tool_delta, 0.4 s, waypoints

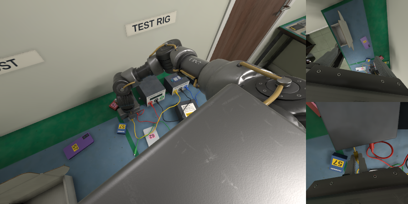R -127 729 362, 0 100 0, 87 0 49, 11. L -485 290 95, 0 100 0, 4 0 100, 110. Base. Camera 771, 0 84 55, 100 0 0

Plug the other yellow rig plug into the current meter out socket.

R504502500500499501489 L500499500 B500500500
